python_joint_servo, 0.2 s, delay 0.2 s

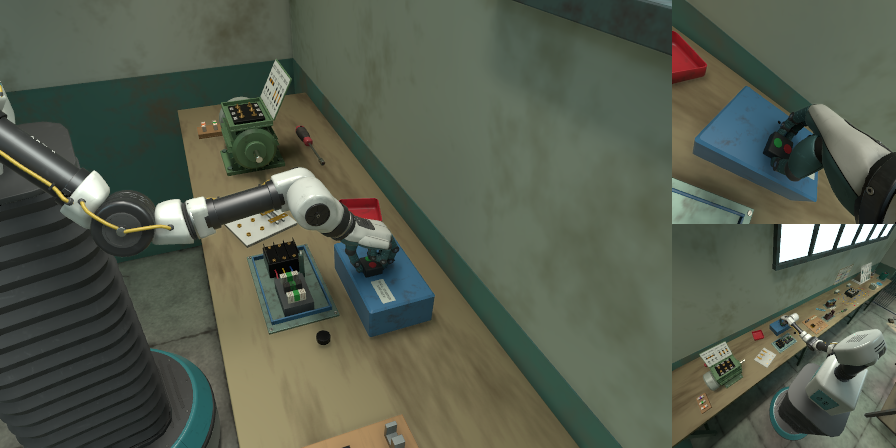R joints 32 23 64 19 -54 1, 608 -446 98, 10 -2 -100, 98 -19 10, 32, tips 15 22 124, 24 69 125, 6 70 125, -10 42 56, -22 41 51. Torso joints 446. Base. Camera 191 -1047 747, 39 70 -60, 87 -50 -1
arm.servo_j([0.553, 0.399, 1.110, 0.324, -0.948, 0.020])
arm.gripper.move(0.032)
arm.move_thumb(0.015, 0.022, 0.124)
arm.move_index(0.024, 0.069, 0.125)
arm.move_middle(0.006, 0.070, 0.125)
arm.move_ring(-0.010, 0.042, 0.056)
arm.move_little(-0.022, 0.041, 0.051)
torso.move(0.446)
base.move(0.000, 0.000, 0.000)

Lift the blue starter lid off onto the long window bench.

arm.servo_j([0.553, 0.394, 1.086, 0.321, -0.920, 0.015])
arm.gripper.move(0.019)
arm.move_thumb(0.015, 0.024, 0.124)
arm.move_middle(0.006, 0.069, 0.125)
